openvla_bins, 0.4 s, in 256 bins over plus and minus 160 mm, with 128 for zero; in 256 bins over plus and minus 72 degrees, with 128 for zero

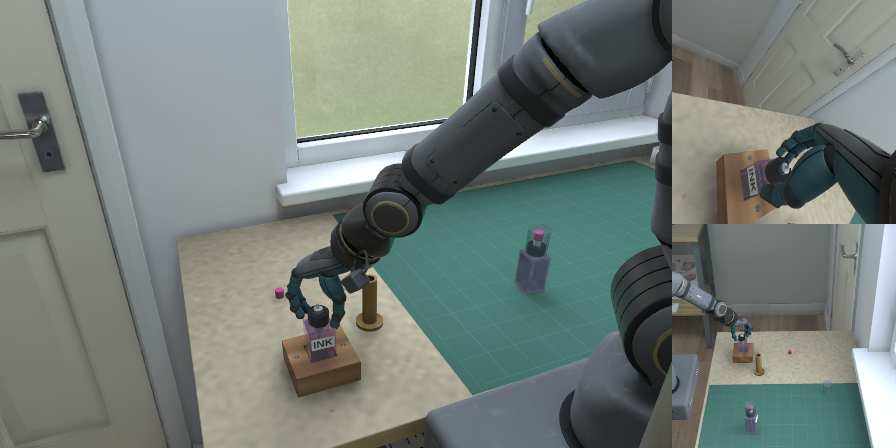R -24 122 666, 3 89 46, -85 -23 49, 37, tips 13 14 104, 20 64 105, 5 64 105. Base. Camera 518, -3 -88 -47

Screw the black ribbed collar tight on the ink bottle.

128 128 128 127 111 119 118 128 128 128 128 128 128 128 128 128 128 128 128
